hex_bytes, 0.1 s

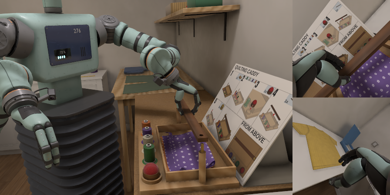R -206 229 392, 16 97 -20, 62 -26 -74, 45, tips 13 10 105, 18 68 105, 3 68 105. L 117 266 697, 0 100 0, -100 0 -4, 21, tips 13 -22 104, 18 -55 105, 3 -56 105. Base. Camera 424, -2 29 96, 100 7 0

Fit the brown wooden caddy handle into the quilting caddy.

8008008008008008007068008008008008008008008008007FA7FA8187F88067F2EBD800800800800800800800800800800800800
